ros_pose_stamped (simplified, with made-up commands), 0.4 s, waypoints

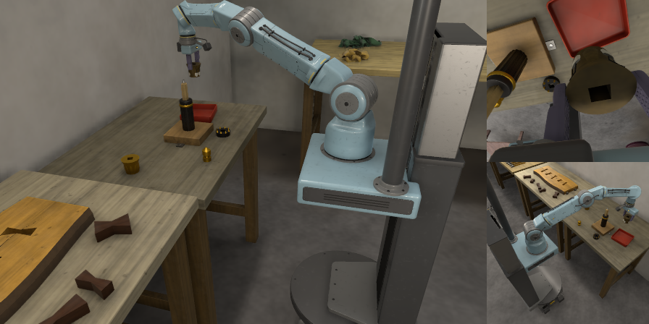R 695 -278 1018, -1 1 -100, -5 -100 -1, 57. Base. Camera 68 1087 1419, 26 -83 -49, -96 -28 -3
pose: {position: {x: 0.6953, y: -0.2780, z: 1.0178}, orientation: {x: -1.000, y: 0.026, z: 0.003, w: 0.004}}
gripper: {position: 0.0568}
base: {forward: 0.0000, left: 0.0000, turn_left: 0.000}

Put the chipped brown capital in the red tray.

pose: {position: {x: 0.6992, y: -0.3019, z: 0.8858}, orientation: {x: -1.000, y: 0.027, z: 0.002, w: 0.003}}
gripper: {position: 0.0481}
base: {forward: 0.0000, left: -0.0001, turn_left: 0.000}
